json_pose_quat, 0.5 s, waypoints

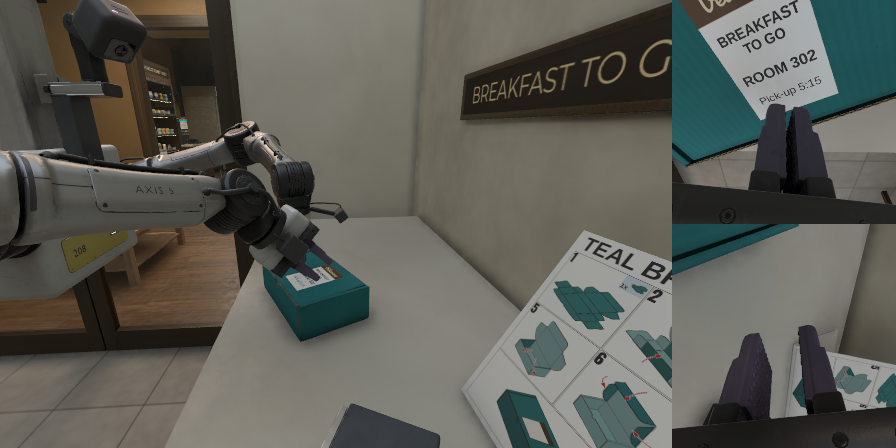R 585 -226 186, 64 29 -71, 65 29 70, 23. L 542 -72 133, 0 0 -100, -19 -98 0, 4. Base. Camera 588 -704 408, 6 95 -30, 100 -7 -2
{"right": {"position": [0.585, -0.226, 0.186], "rotation": [0.206, 0.502, 0.776, 0.320], "gripper": 0.023}, "left": {"position": [0.542, -0.072, 0.133], "rotation": [0.001, 0.996, -0.094, 0.003], "gripper": 0.004}, "base": [0.000, 0.000, 0.000]}

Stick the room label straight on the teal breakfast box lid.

{"right": {"position": [0.604, -0.238, 0.206], "rotation": [0.206, 0.502, 0.776, 0.321], "gripper": 0.060}, "left": {"position": [0.498, 0.023, 0.178], "rotation": [0.000, 0.996, -0.094, 0.001], "gripper": 0.060}}
